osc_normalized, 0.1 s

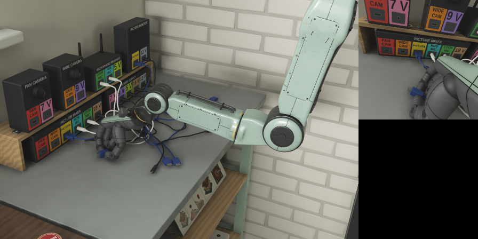R 635 96 2, 16 37 -92, 92 -40 0, 1, tips 22 40 129, 25 68 131, 8 52 90, -14 48 79. Base. Camera -47 1004 707, 39 -80 -46, -90 -45 2

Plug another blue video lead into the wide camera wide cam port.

[0.001, -0.001, -0.007, 0.007, 0.001, 0.000, 1.00, 0.000, 0.000, 0.000, 0.000, 0.000, 0.000, 0.000, -0.003, -0.006, 0.000, -0.003, -0.009, 0.000, 0.000, 0.000]
